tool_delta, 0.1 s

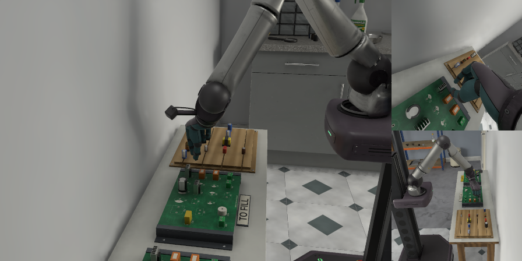R -7 510 1021, -1 100 2, -29 -2 96, 5, tips 16 33 123, 16 62 124, 6 43 73, -10 40 65, -21 39 59. Base. Camera 586, 0 39 92, 100 1 0

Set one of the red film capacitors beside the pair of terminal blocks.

R489545501499500475507t499495501i499504501m500500502r500500501l500500501
